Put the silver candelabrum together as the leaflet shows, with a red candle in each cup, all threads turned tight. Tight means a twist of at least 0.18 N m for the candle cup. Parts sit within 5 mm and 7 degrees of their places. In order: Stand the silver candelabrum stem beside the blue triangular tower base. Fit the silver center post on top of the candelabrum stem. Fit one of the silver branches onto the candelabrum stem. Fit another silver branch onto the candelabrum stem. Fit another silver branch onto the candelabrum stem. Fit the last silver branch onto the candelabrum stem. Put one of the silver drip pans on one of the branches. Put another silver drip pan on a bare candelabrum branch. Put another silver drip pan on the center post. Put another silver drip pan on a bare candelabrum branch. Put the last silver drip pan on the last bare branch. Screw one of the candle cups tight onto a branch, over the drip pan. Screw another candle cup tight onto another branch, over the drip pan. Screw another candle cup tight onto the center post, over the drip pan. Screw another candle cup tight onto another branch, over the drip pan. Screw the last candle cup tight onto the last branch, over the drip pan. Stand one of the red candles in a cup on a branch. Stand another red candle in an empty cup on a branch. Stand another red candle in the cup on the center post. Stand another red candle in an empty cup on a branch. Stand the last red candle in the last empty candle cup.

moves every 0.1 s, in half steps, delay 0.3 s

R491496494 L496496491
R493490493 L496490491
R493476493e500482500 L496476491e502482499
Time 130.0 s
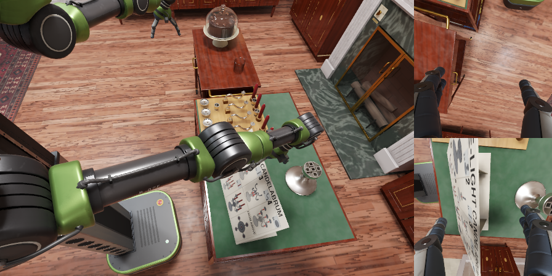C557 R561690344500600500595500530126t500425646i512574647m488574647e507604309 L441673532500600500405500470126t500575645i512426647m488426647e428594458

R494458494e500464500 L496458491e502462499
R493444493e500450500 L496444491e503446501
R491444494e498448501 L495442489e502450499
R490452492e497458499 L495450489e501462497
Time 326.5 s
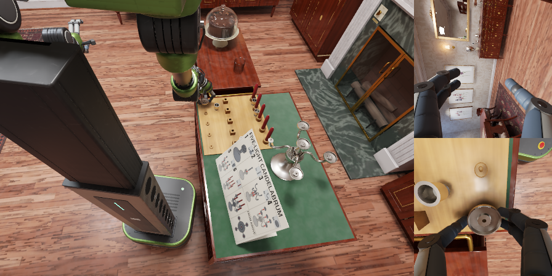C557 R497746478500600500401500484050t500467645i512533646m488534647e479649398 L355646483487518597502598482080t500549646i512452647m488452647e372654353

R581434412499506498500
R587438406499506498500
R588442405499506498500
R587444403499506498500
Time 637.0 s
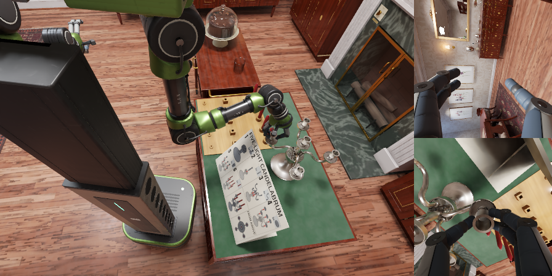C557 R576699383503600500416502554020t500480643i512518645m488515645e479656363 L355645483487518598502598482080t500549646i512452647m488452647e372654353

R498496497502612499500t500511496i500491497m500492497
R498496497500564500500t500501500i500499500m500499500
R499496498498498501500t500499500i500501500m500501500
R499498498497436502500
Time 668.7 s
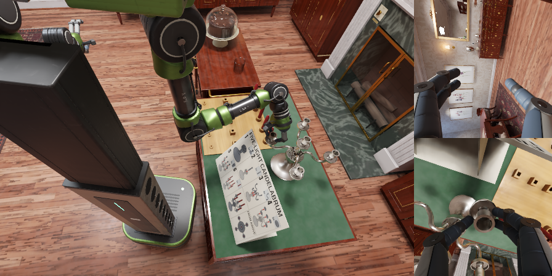C557 R575699383503600502431501572032t500474645i512524646m488523646e482656364 L355646483487518597502598482080t500549646i512452647m488452647e372654353

R502496499499468496500t500503500i500498500m500498500
R501500497502538499500t500514495i500490497m500490497
R501500497504590499500t500522491i500484494m500484494
R501500497506624501500t500519492i500487495
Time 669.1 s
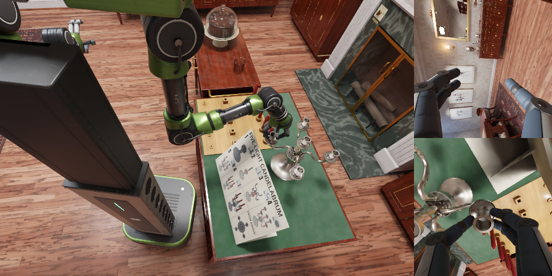C557 R575699383503600501403503525025t500478645i512520646m488520646e475656361 L355645482487518598502598482080t500549646i512452647m488452647e372654353

R498498497506638501500t500517493m500486495
R498498497504644502500t500516494i500488496m500487496
R498498497504636502500t500512496i500491497m500490497
R499496496501592502500t500504499i500497499m500497499
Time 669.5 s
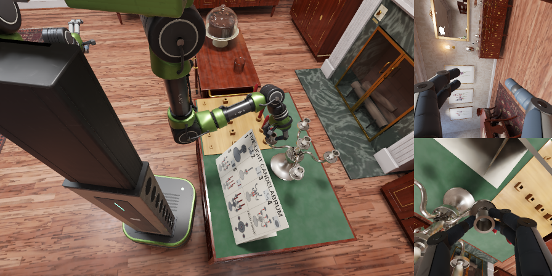C557 R575699383504600503433500574020t500481644i512518645m488518646e482656364 L355645483487518598502598482080t500549646i512452647m488452647e372654353

R501496497498536501500t500499500i500501500m500501500
R501498497497466499500t500499500i500501500
R499500498496410501500
R499500498494376499500
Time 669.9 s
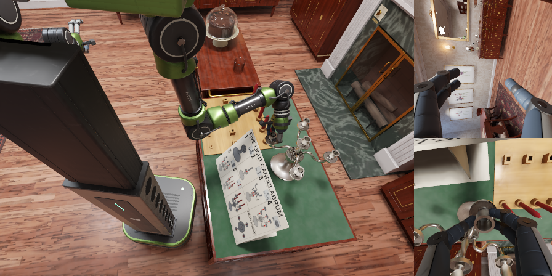C557 R575699383505600502484499599022t500480644i512519646m488519646e490655367 L355646483487518597502598482080t500549646i512452647m488452647e372654353

R499498498493362497500
R498498501495358496500
R500496500494366494500t500498501i500499501m500501501
R500496500496408493500t500508498i500495499m500494498
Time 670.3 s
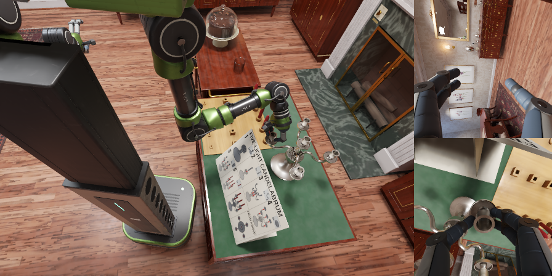C557 R575700383503600502432500574024t500479644i512520646m488520646e482656364 L355646483487518597502598482080t500549646i512452647m488452647e372654353

R502496499498466494500t500518493i500487496m500486495
R499498498503536498500t500524489i500482493m500481493
R499498498506590501500t500519492i500486495m500485495
R498498497506624501500t500515494i500489496m500487496
